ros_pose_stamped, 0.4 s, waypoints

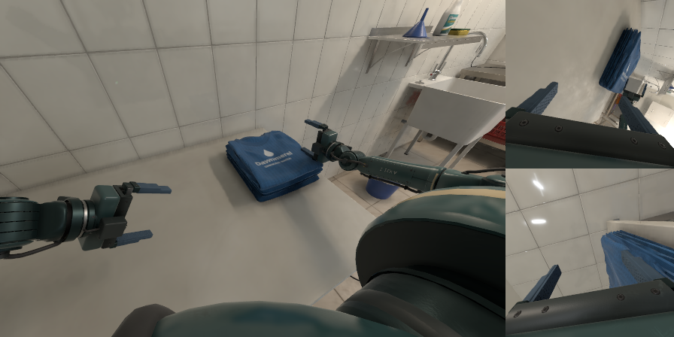R 561 -523 936, 100 1 -9, -9 1 -100, 109. L 437 41 949, 26 -72 -64, 21 -61 77, 110. Base. Head -28 40. Camera 104 -39 1298, 68 -36 -64, -47 -88 0
right_pose: {position: {x: 0.5611, y: -0.5225, z: 0.9358}, orientation: {x: -0.521, y: 0.524, z: -0.472, w: 0.482}}
right_gripper: {position: 0.1091}
left_pose: {position: {x: 0.4371, y: 0.0407, z: 0.9493}, orientation: {x: 0.893, y: 0.153, z: 0.073, w: 0.417}}
left_gripper: {position: 0.1100}
base: {forward: 0.0000, left: 0.0000, turn_left: 0.000}
head: {pan: -0.489, tilt: 0.698}

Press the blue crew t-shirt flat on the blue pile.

right_pose: {position: {x: 0.5590, y: -0.5244, z: 0.9330}, orientation: {x: -0.523, y: 0.524, z: -0.472, w: 0.479}}
right_gripper: {position: 0.1098}
left_pose: {position: {x: 0.4373, y: 0.0404, z: 0.9491}, orientation: {x: 0.893, y: 0.154, z: 0.072, w: 0.417}}
base: {forward: -0.0001, left: 0.0000, turn_left: 0.000}
